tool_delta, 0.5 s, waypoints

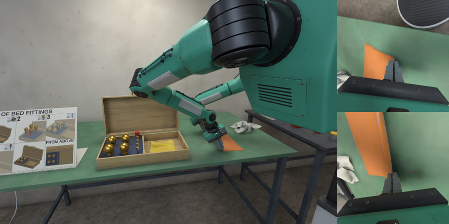R 239 467 1064, 46 88 9, -87 47 -16, 3. L 281 468 824, 44 89 9, -88 45 -16, 3. Base. Camera 494, -1 30 95, 100 2 0

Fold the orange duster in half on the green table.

R498497497500500500503 L502498496500500500503 B500500500
